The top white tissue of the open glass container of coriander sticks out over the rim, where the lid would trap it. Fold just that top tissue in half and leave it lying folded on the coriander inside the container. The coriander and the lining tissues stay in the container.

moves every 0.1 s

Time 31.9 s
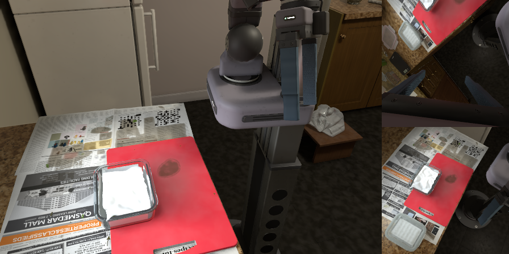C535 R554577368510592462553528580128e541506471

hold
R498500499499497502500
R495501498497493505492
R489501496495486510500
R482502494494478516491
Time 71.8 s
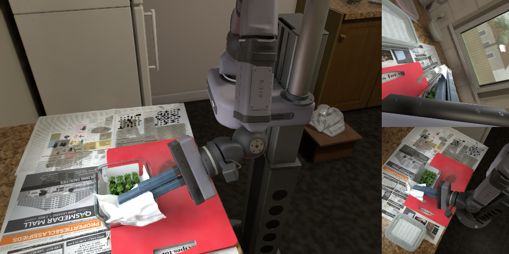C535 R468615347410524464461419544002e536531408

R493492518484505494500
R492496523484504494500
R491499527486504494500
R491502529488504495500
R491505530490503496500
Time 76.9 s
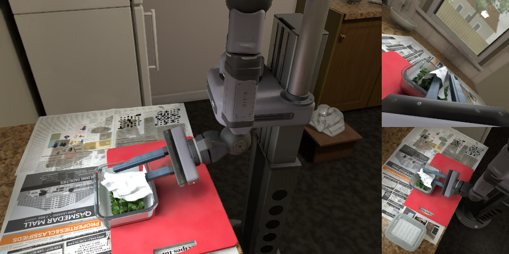C535 R460623372405520476469446578026e531535406

R498497499504491504500
R497496499505492504500
R495495498506493505500
R495495497506493505500
R495495497506494505500
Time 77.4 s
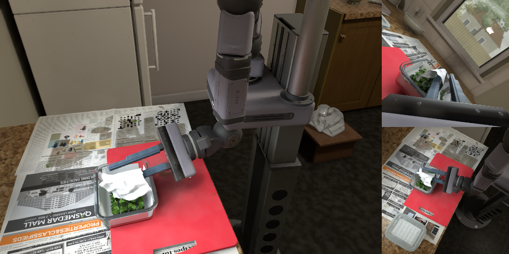C535 R458621371408515465464435567026e527535407

R495495498506495504500
R496496499505497503500
R497497499503498502500
hold
hold
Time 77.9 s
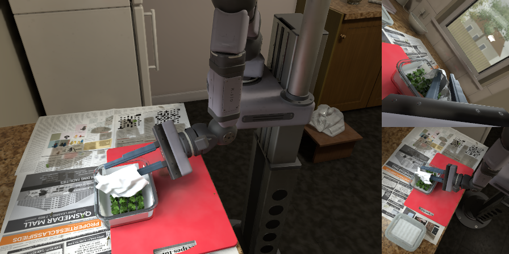C535 R457619370409513461464430561026e525534408

hold
R501501499500500500496
R501503498
R502504497500500500496
R502503497
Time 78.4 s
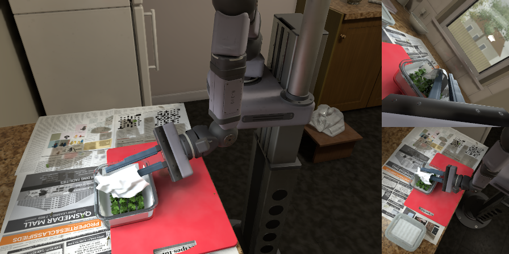C535 R457621369409513462464430561019e525535407

R501502498500500500496
R501501499
R500501499500500500496
R500500499
R500500500500500500497
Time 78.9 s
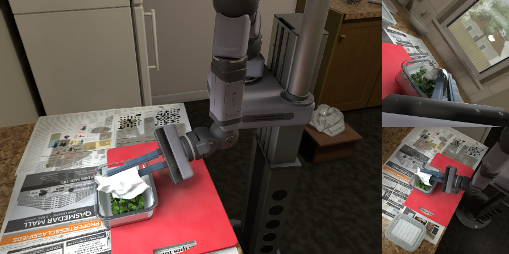C535 R457621369409513462464430561005e525536406

hold
R500500500500500500497
hold
hold
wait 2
R500500500500500500506
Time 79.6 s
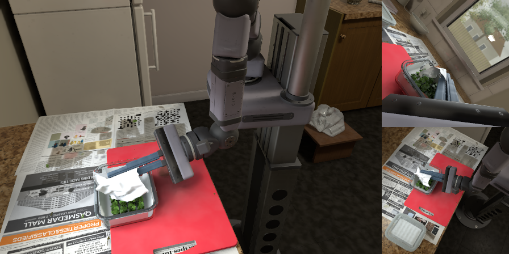C535 R457621369409513462464430561002e525536406

R500498501501500500500
R500495501503501501500
R500490503506503502500
R500484505510506502500
R499482511513508502500
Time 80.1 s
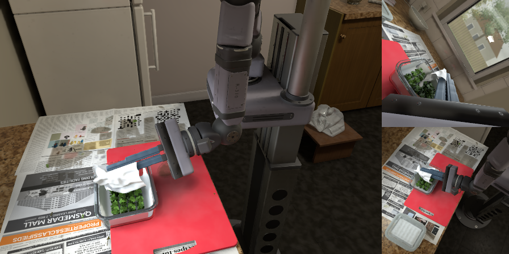C535 R457616371406515469469422555002e528532409

R497485518514508503500
R495489525514509504500
R492492530515509504500
R492494533515508503500
R491494534515507503500
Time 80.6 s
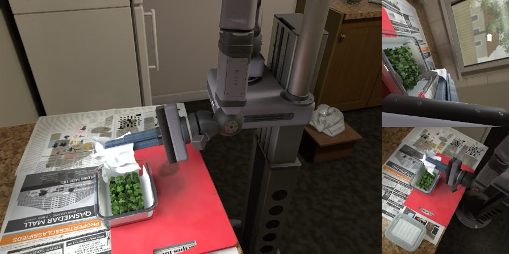C535 R454611386402516487481408535002e529527414

R491495534516506503500
R492499532517505502500
R492504530518503503500
R493512528518502504500
R495520521515501504500
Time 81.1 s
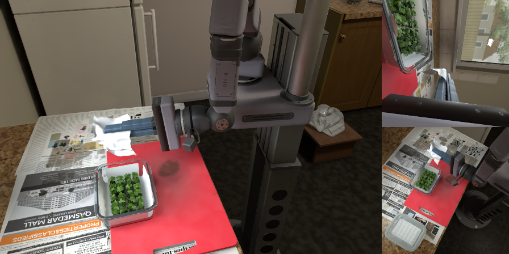C535 R450614402401512498488401506002e525528414

R498524512510500504500
R500522505
R501517500501499501500
R501509499
hold
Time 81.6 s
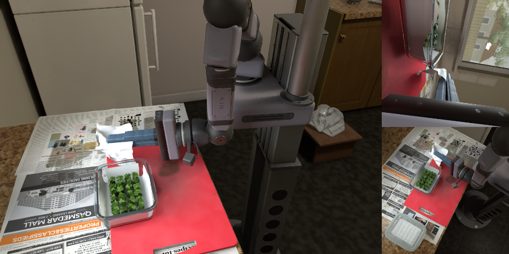C535 R450622404400509498491400499002e521540405

R500501499
hold
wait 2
R500500498
R501500496
R502501493499499501500
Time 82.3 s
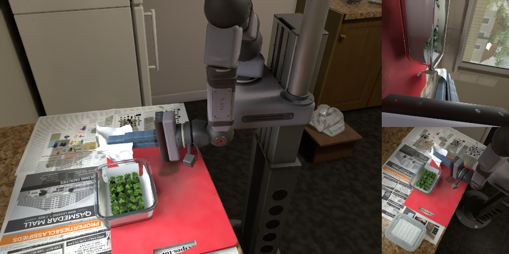C535 R450622402400509498491400500002e521540405

R503502489499498501500
R503502487500496500500
R503502486500495500500
R504501486500495500500
R504500485500495500500
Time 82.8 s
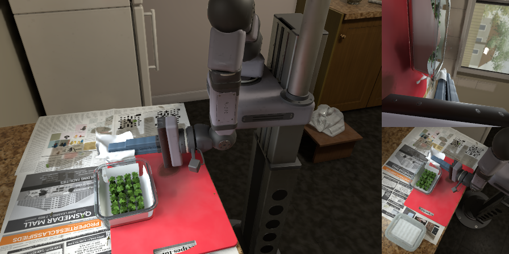C535 R452623395401508491492400500002e523541403

R503499486500494500500
R502500488500494500500
R502500491500496500500
R501500495500498500500
R500500497
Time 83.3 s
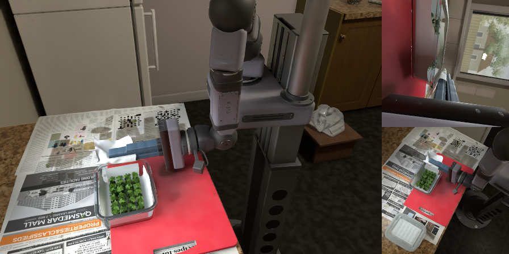C535 R453623390402508483492400499002e523541403

hold
R500500500
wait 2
R501500498500499500500
R502500495501498499500
R504500490501497499500
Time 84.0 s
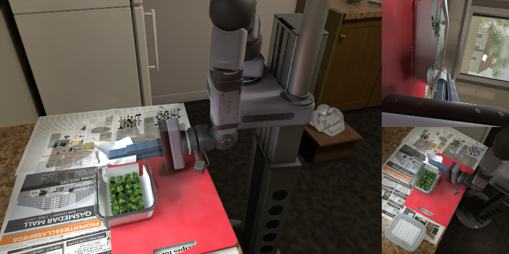C535 R453623389402509482491400498002e524541404

R505501487501497499500
R506502484501496497500
R507503482501496495500
R507504482501497494500
R507505482502498494500
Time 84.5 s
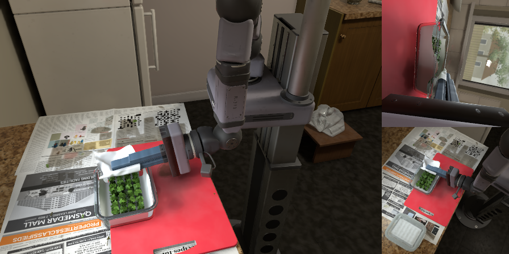C535 R457625380404516476484401496002e527538405

R507506482502498494500
R506506482501498493500
R506505482501498494500
R506504482501499496500
R506503483501499497500
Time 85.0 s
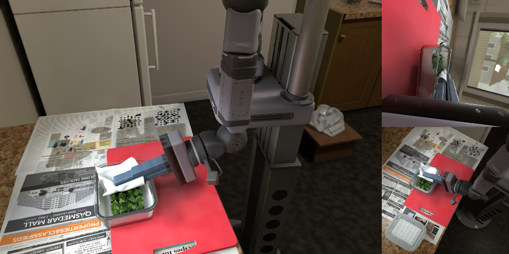C535 R460627370407526474475403493002e530535406

R505502485
R503501489500500499500
R502501493
hold
hold
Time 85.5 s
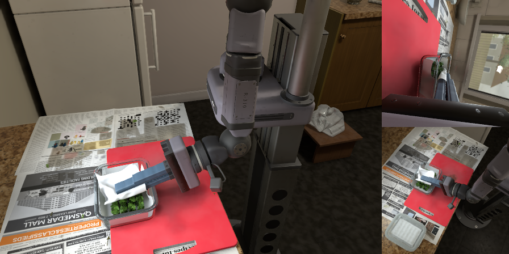C535 R462628366407527474474404493002e531535406

hold
R500500500
hold
R500499500
R499497500
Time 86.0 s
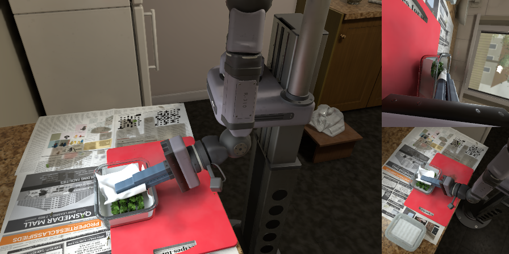C535 R462627366407527474474404493002e531535406

R499495500500500500520
R499494500
R499495500
hold
hold
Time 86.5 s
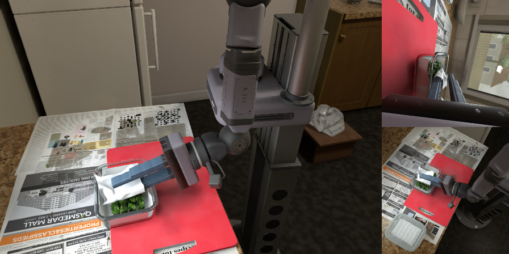C535 R461625366407527474474404493022e531533407

R502499500
R506498501
R509497503
R511497504
R512496503
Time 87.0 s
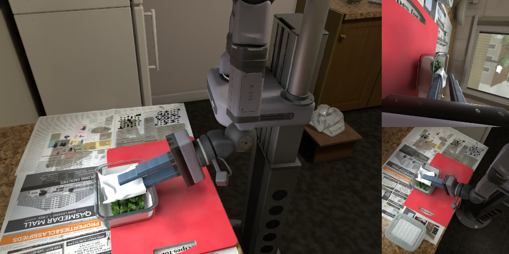C535 R465624367407527474474404493022e534532408

R511497503
R509498503
R505499502
hold
hold
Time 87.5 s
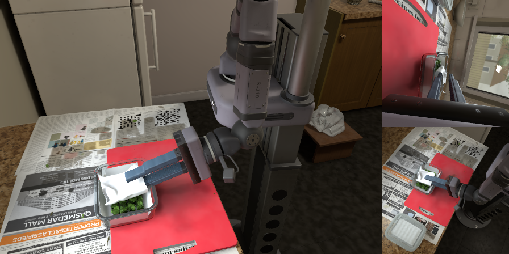C535 R468623368407527474474404493022e536531409

R501498500
R502497500
R503497501
R505497501
R509497502
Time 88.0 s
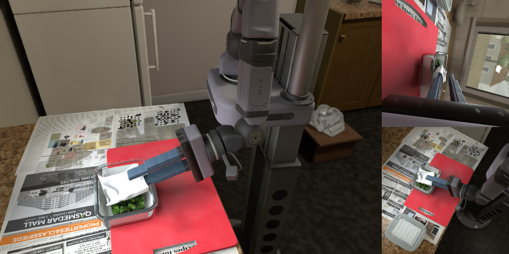C535 R470622368407527474474404493022e537530409

R512497503
R514497504
R514497504
R513497504
R511498504
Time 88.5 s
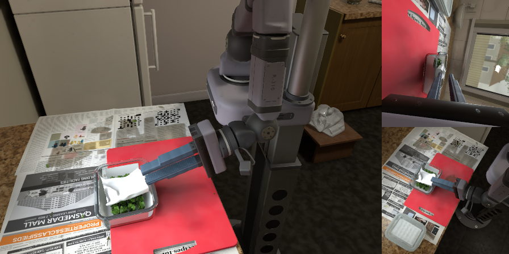C535 R478620370407527474474404493022e542528411

R509498503
R506498502
R503499500
hold
hold
hold
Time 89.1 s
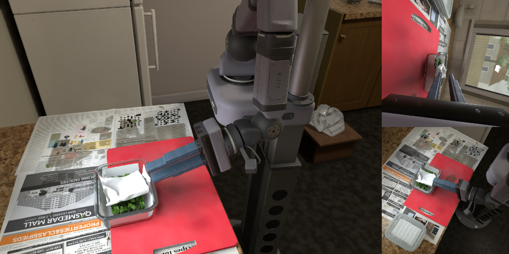C535 R480620371407527474474404493022e545527412

R500498500501500498497
R499496499502500495496
R497494498503500491496
R495493497504501487500
R493494495505501484496
